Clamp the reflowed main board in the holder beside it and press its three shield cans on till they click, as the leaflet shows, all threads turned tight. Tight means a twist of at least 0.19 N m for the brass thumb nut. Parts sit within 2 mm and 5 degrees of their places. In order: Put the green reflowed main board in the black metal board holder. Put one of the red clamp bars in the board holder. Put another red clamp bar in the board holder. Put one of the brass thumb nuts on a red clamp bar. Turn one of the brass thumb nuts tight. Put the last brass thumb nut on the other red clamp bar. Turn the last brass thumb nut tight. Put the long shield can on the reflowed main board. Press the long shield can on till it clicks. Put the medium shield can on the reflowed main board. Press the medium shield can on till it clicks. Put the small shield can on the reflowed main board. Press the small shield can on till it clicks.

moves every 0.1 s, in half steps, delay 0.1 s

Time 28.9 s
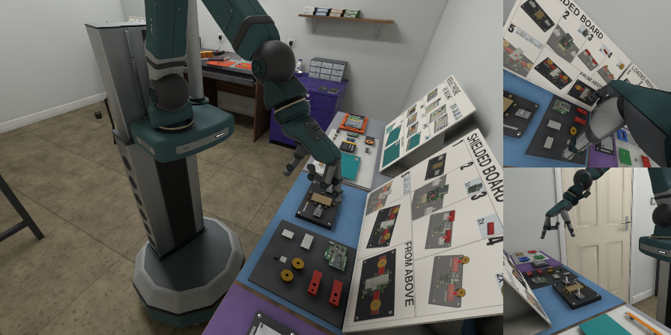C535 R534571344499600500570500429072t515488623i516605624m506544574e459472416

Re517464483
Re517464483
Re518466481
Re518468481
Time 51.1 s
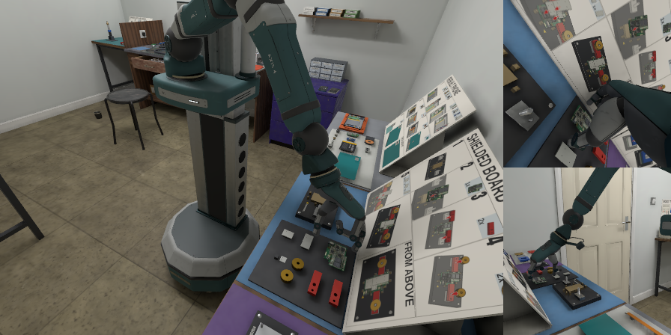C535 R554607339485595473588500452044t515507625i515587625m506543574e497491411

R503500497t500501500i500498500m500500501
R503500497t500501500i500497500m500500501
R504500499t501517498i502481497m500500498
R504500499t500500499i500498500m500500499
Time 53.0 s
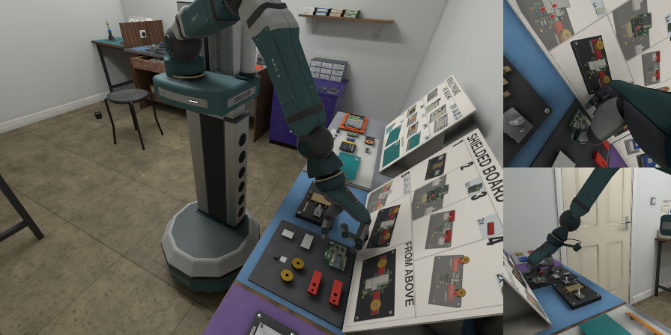C535 R557609338485595473588500452032t515514624i515579625m506543574e498494410

R498506501
R498506501
R500508500
R500508500
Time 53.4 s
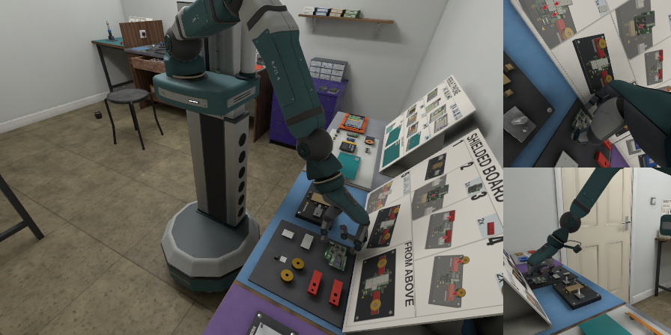C535 R557610338485595473588500452032t515514624i515579625m506543574e499495410

R499508498
hold
R500504500
hold
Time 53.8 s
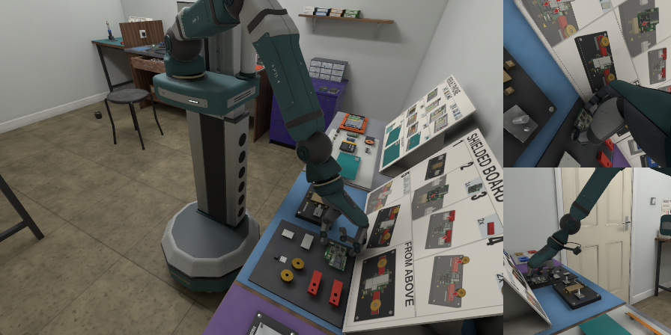C535 R556611338485595473588500452032t515514624i515579625m506543574e499496409

hold
hold
Ri500501500
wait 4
Rt500505500i500495500
R502500499
Rt500505500i500495500
Rt500505500i500495500
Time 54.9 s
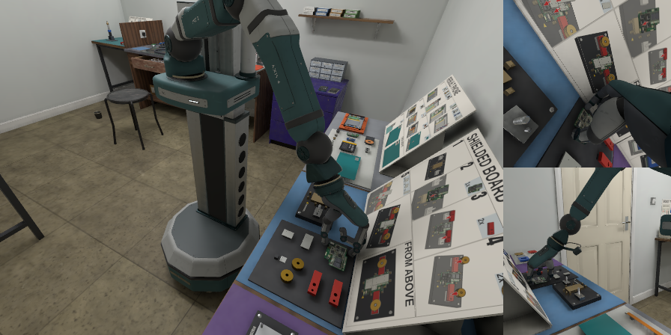C535 R557611338485595473588500452027t515517625i515576625m506543574e499496409

Ri500495500
Rt500501500i500499500
Rt501504499i501495499m500500499
Rt501508498i501492498m500500497
hold
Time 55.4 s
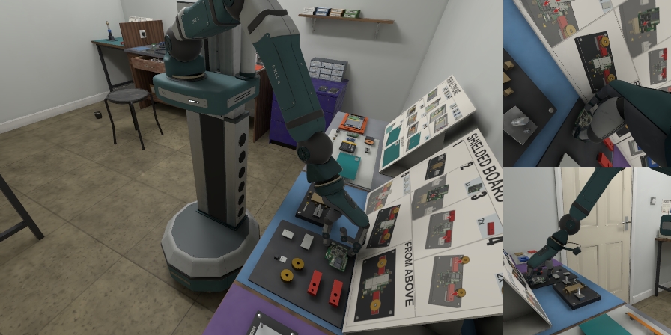C535 R557611338485595473588500452025t515519625i515574626m506543574e499496409

Rt501508499i501492499m500500497
Rm500500497
Rm500500497
Rm500500497
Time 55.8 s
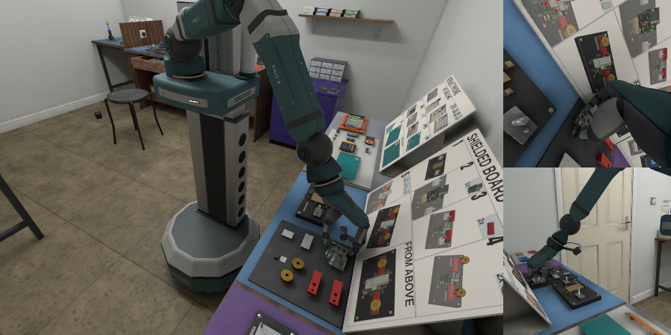C535 R557611338485595473588500452023t515520624i515573625m506544570e499496409

R500496500
R500494500m500500497
R500492500
R498492501t500507499i500494499m500500497
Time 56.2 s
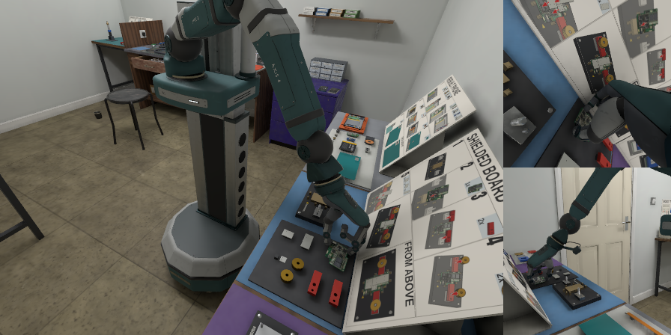C535 R557610338485595473588500452019t515523624i516569625m506544566e499495409

R498490501m500501498
R496488501i501493499m500501498
R494488502t500506499
R494488502t500507499i501492499
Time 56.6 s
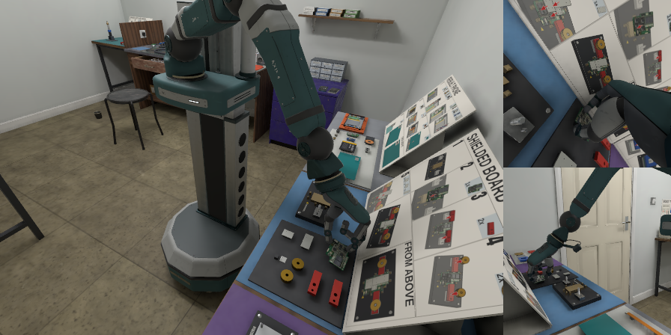C535 R556608338485595473588500452019t515523624i515569625m506545563e498493410

R495488504
R497488503
R496490501
R496492501
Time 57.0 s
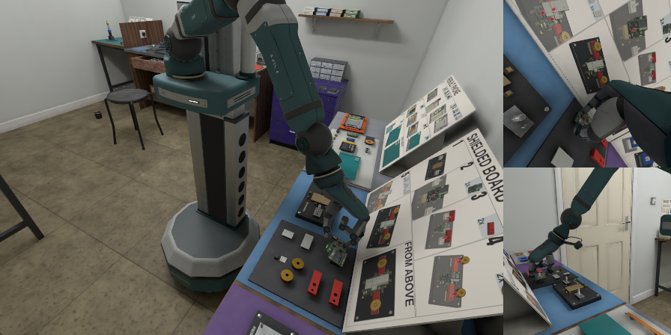C535 R555606339485595473588500452018t515524624i515569626m506545563e497491411

hold
R498496501
R498498501
hold
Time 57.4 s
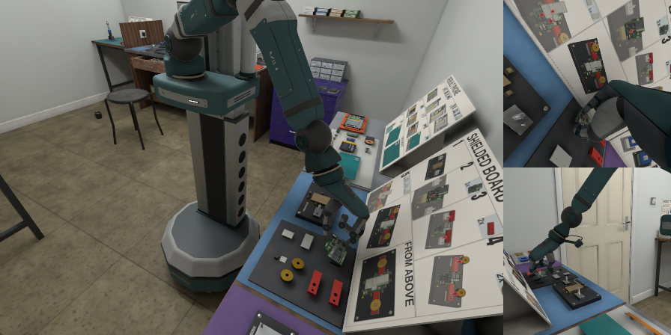C535 R555605339485595473588500452018t515524624i515569626m506545563e497490411

hold
hold
R500490500e500490500
R500474500e500474500
R500456500e500458500
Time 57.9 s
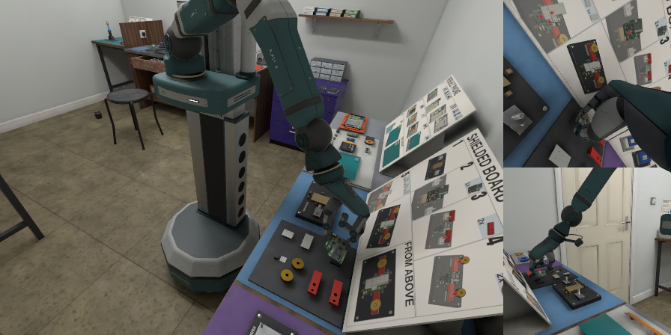C535 R555603339485595473588500452018t515524624i515569626m506545563e497488411

R498448501e498450501
R498448501e498450501
R500456500e500456500
R500468500e503466497
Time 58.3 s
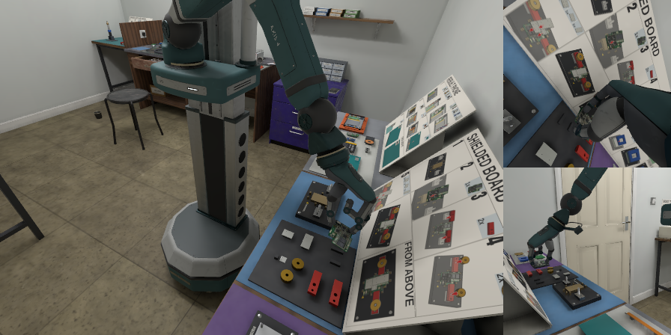C535 R555593339485595473588500452018t515524624i515569626m506545563e497480411

R500484500
hold
hold
hold
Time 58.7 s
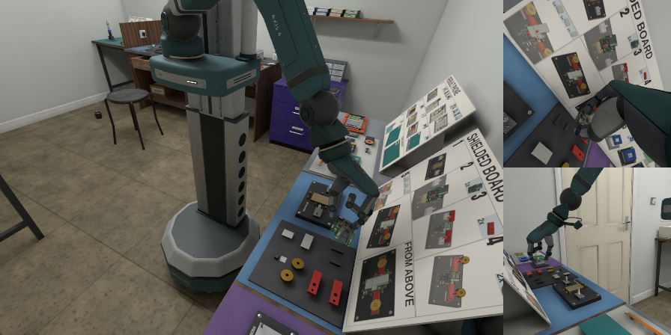C535 R555590339485595473588500452018t515524624i515569626m506545563e497475411

hold
R499500514
R500502528499498498500
R500500547497496497500
R501500557497494497500
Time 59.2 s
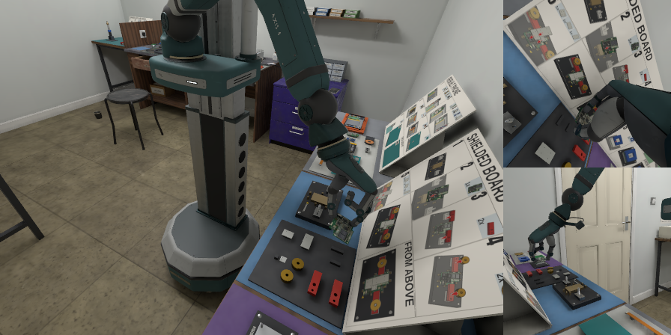C535 R555590343486595472588499453018t515524624i515569626m506545563e497473413

R500502562497494497500
R501502564497494497500
R500504565497494497500
R499504564497494497500
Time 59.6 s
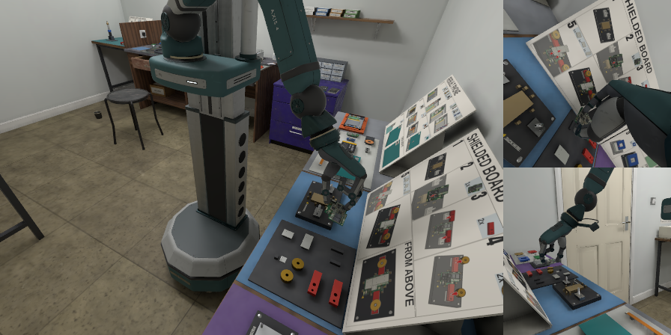C535 R555591356490595470591496458018t515524624i515569626m506545563e498468418

R500504565499492496500
R501504564499492496500
R501504564499492496500
R499504564499492496500
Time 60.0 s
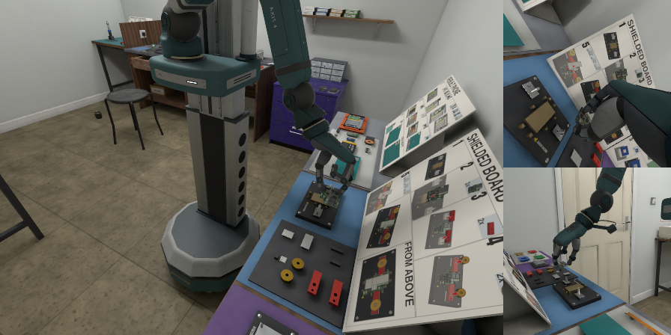C535 R555592369495595468592492463018t515524624i515569626m506545563e500465423

R500504565499492496500
R500504565499490496500
R501504564497490497500
R501504564499490496500
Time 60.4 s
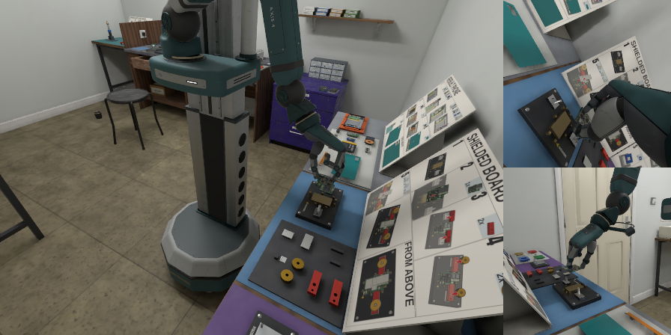C535 R556592381499594466594489468018t515524624i515569626m506545563e502463426

R501502564499490496500
R501502567499490496500
R501502567499490496500
R501504564499490496500i501491498
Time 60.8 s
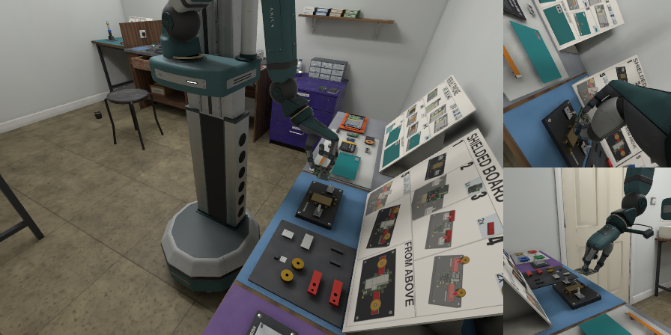C535 R556593396505594465596486476018t515524624i515569626m506545563e505462433

R501504554499490496500
R500504544500492497500
R500502531500494497500
R500500521
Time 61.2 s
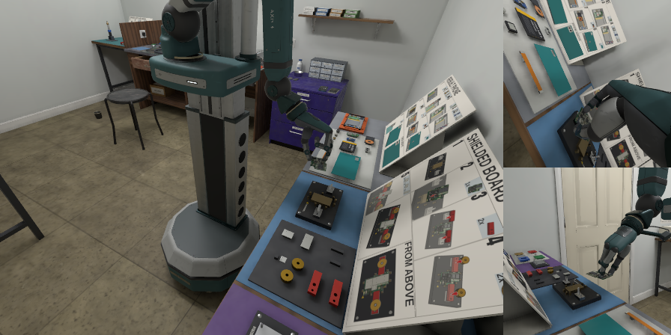C535 R556594407510593465597483482018t515523624i515569626m506545563e507462436

R500500513
hold
hold
hold
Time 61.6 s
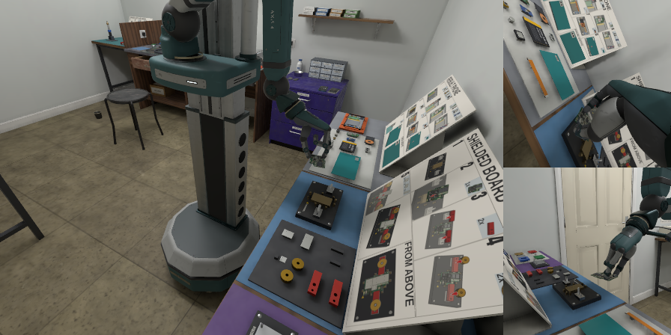C535 R556594409511593465597482483018t515523624i515569626m506545563e508462437

B501500501
B506500505
B512500511
B519500518
B525501524
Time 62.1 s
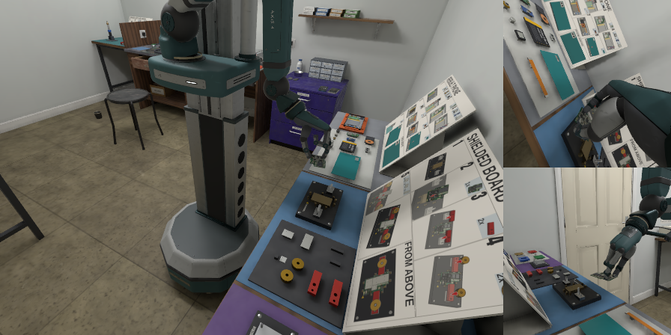C535 R556594408512593465597482485018t515523624i515569626m506545563e507462434

B531501530
R500500500 B537501534
R500500500 B543501539
R500500500500498500500 B549502545
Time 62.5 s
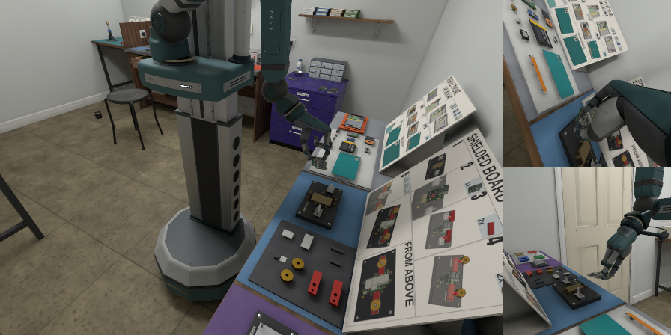C535 R556594405515593467598482494018t515523624i515569626m506545563e504462426

B553502550
B557503553
B561503556
R500500500500500500500 B565504559
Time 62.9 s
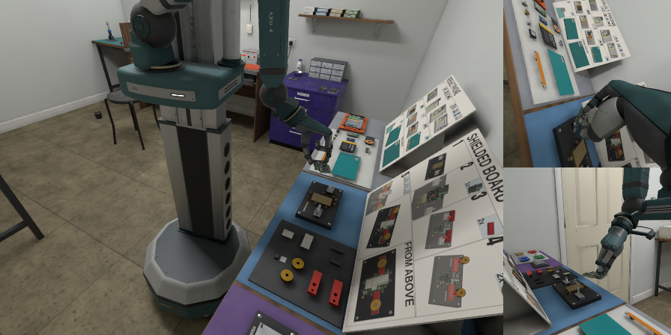C535 R557594401520593469598482510018t515523624i515569626m506545563e502462413

B568504562
B571504564
Rt499506499 B573504566
R500500500 B574505568
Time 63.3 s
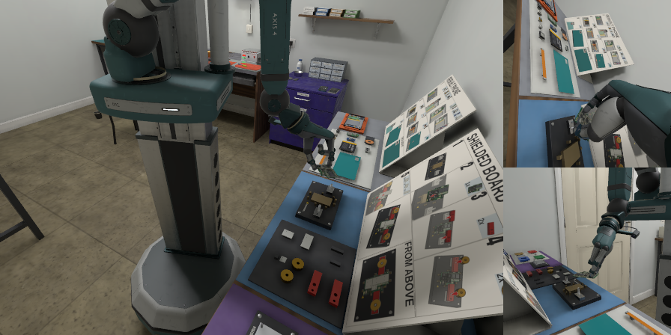C535 R558594394525593473595482527018t515523624i515569626m506545563e502462395

B575505570
B575505569
B574505567
B575505567
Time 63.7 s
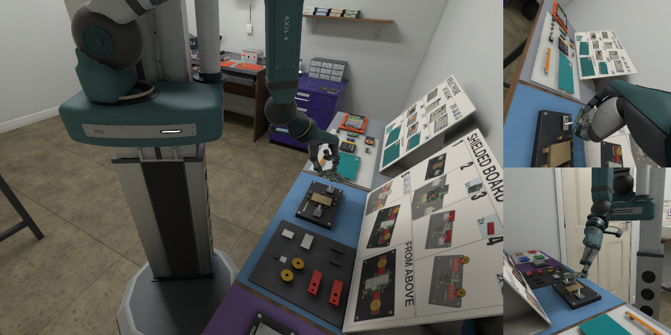C535 R561594388530593479587482546019t514523624i515569626m506545563e506462378

B573505566
B570505564
B568504561
B565504557
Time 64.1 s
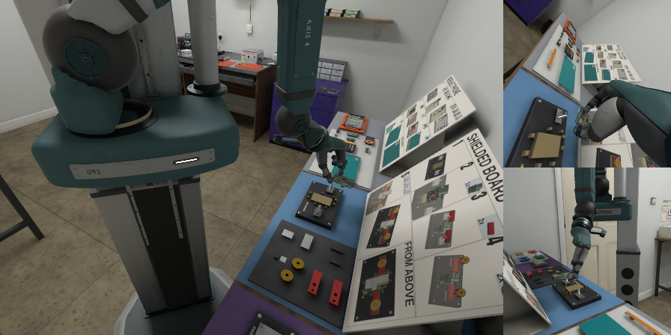C535 R564594383533593485577482561019t514523624i515569626m506545563e511462366

B561504556
B557503552
B552503546
R500500500 B548503543
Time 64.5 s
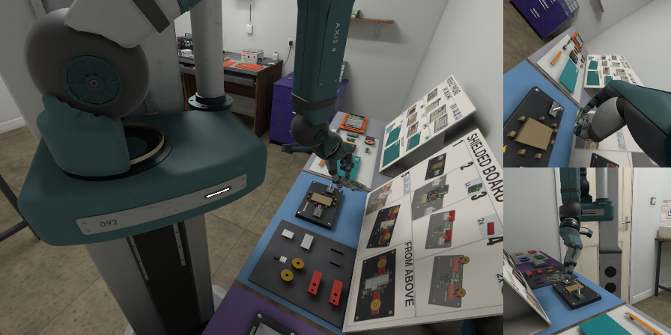C535 R569594378536593491565482574019t514523624i515569626m506545563e520462350

B543502539
B537502532
R500500500 B530502527
B524501521
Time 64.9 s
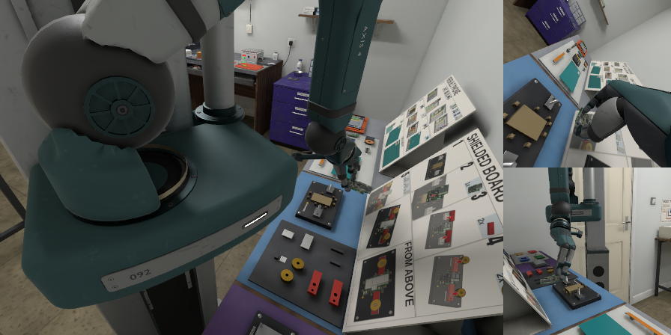C535 R572594376536593495556482581019t514523624i515569626m506545563e527462343

Rt501507499 B518501514
R501498498 B512501509
B506501504
hold
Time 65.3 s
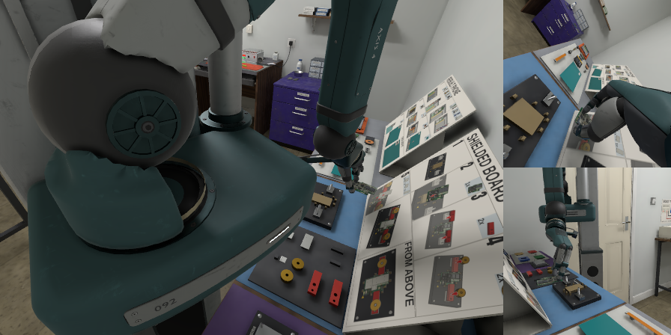C535 R574594374537593496553482583019t514523624i515569626m506545563e529462340

hold
hold
hold
R490502502500498500500 B500500500
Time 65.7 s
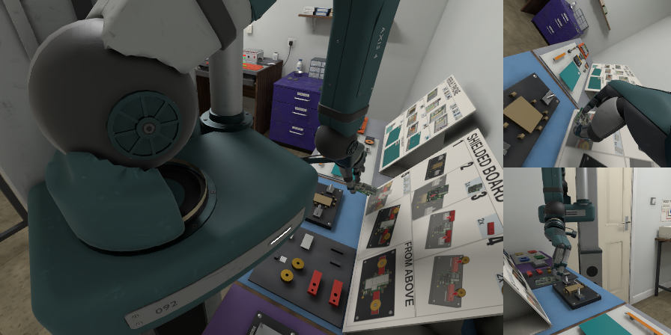C535 R574594374537593496553483583019t514523624i515569626m506545563e529462340

R479506502500496500500
R465510502498492499500
R455512504499490497500
R450514506499490497500
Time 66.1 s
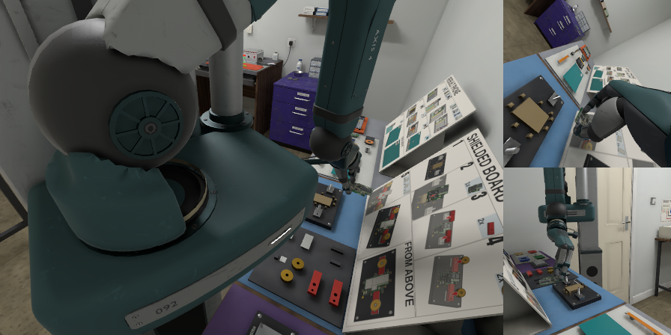C535 R569595375537593497549483585019t514523624i515569626m506545563e528463343

R450516506499490497500
R452514507498488499500
R450514506498488499500
R453516508501490498500
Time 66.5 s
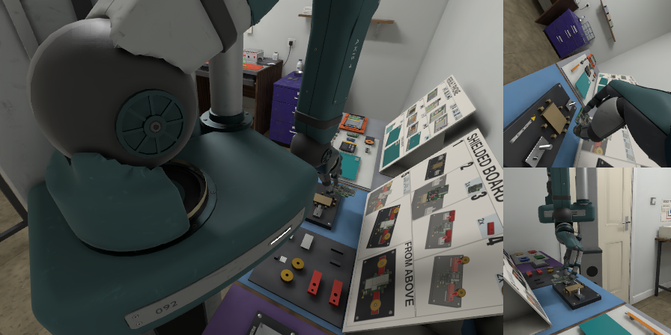C535 R559598376539592499542483589019t514523624i515569626m506545563e526465347

R457522505501490498500
R470526505
R482526504500496500500
R489520503
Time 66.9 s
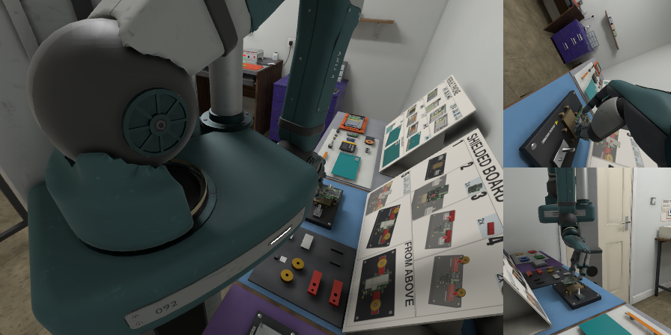C535 R551603377540592502537482591019t514523624i515569626m506545563e526471352

R492514503500498500500
hold
hold
hold
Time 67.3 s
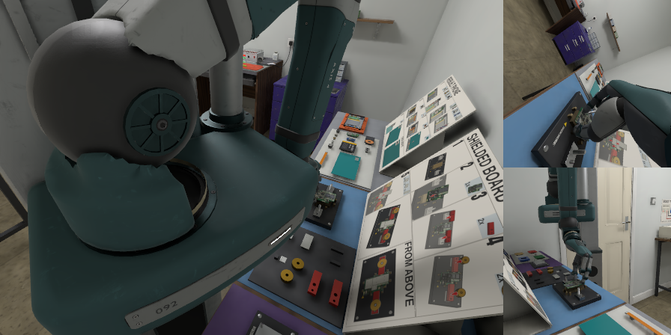C535 R550605378540592502535482592019t514523624i515569626m506545563e527473353

R498502499
hold
R497504501
R497504501
R497506501498498499500
